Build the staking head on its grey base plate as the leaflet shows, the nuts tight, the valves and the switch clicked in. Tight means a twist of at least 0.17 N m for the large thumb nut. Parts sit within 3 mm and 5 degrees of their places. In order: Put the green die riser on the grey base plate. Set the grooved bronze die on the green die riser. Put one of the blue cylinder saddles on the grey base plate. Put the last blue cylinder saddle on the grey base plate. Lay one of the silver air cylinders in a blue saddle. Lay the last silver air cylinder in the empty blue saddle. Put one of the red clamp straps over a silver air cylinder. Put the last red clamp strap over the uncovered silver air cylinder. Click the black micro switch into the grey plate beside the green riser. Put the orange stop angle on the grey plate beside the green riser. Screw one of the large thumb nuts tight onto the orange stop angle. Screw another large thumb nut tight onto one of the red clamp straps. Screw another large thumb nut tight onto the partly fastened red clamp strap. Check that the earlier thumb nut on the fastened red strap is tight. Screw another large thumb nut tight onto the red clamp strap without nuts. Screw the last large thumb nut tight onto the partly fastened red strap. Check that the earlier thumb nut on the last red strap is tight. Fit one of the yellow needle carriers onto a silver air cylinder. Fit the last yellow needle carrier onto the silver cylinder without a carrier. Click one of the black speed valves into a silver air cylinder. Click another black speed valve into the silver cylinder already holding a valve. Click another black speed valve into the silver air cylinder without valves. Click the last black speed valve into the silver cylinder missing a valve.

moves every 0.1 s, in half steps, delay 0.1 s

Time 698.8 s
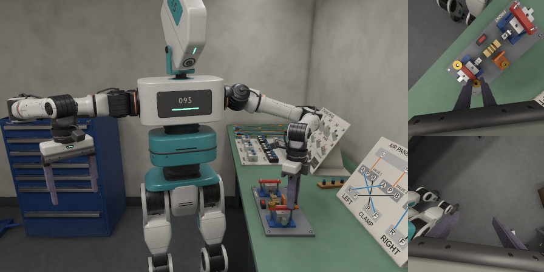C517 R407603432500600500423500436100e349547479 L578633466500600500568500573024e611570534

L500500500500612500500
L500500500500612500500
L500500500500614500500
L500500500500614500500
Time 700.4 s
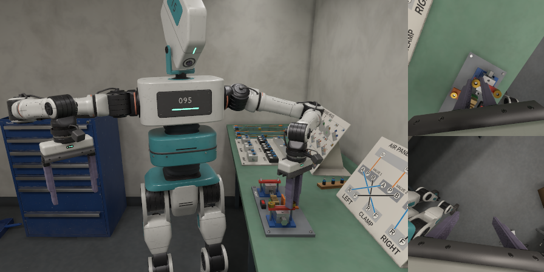C517 R407603432500600500423500436100e349547479 L578633466500600500414500449024e612566533

L500500500500606500500
L500500500500596500500
L500500500500568500500
L500500500500532500500
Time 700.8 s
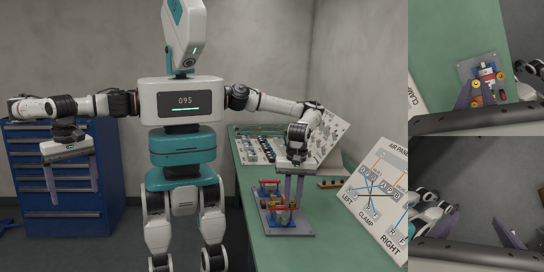C517 R407603432500600500423500436100e349547479 L578634466500600500402500522024e612565533

hold
hold
L500500500500500500510
L500500500500500500507
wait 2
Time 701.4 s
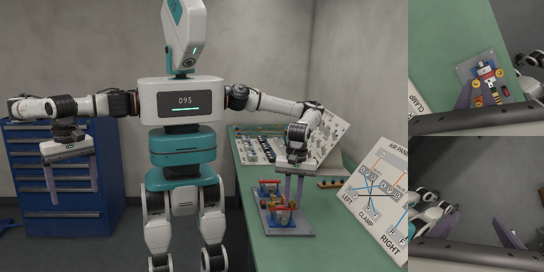C517 R407603432500600500423500436100e349547479 L578634466500600500404500530024e612565533

L500500500500494500500
L500500500500464500500
L500500500500430500500
L500500500500406500500
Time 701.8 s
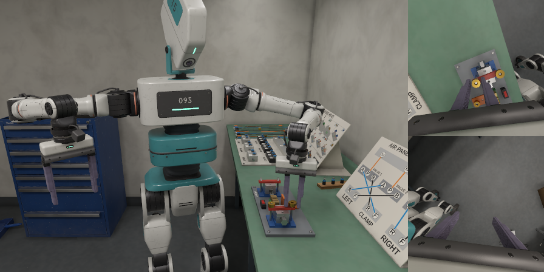C517 R407603432500600500423500436100e349547479 L578633466500600500402500518031e612565533

L500500500500394500500
L500500500500388500500
L500500500500386500500
L500500500500386500500
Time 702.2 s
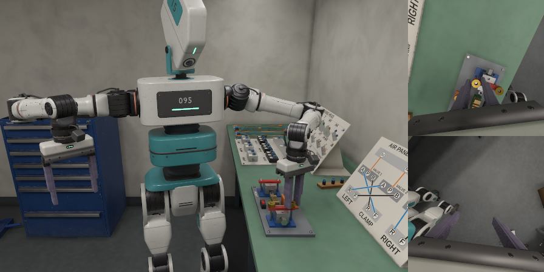C517 R407603432500600500423500436100e349547479 L578633466500600500417500444031e612566533

L500500500500388500500
L500498500500388500500
L500500500500388500500e500500500
L500500500500386500500
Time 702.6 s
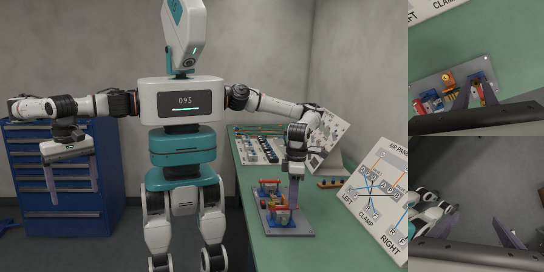C517 R407603432500600500423500436100e349547479 L578633466500600500488500401031e612567533

L500500500500386500500
L500500500500388500500
L500498500500388500500
L500500500500388500500
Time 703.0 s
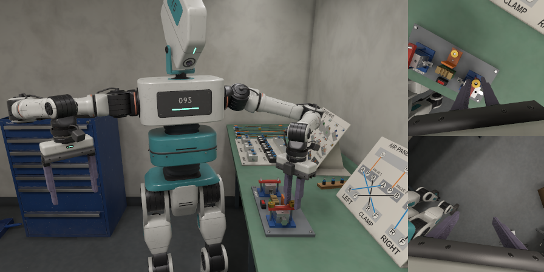C517 R407603432500600500423500436100e349547479 L578633466500600500567500426031e612568533

L500500500500386500500
L500500500499386499500
L500500500499388499500
L500500500500388500500
